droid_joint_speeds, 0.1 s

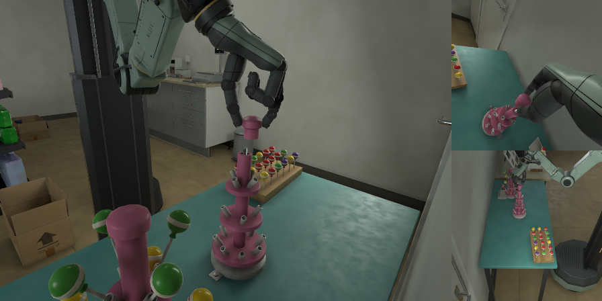R joints 3 26 102 31 -103 -41, 644 85 312, 0 1 -100, 61 79 0, 18, tips 20 30 148, 20 80 150, 8 55 76, -14 52 67. Torso joints 794. Base. Camera 993 -219 418, -77 54 -35, 57 82 3

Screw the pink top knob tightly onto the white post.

[0.06, -0.02, -0.05, 0.02, 0.04, -0.12, 0.97, 0.000, 0.000, 0.000, 0.000, 0.000, 0.000, 0.000, 0.000, 0.000, 0.000, 0.000, 0.000, 0.000, 0.000, 0.000, 0.00]
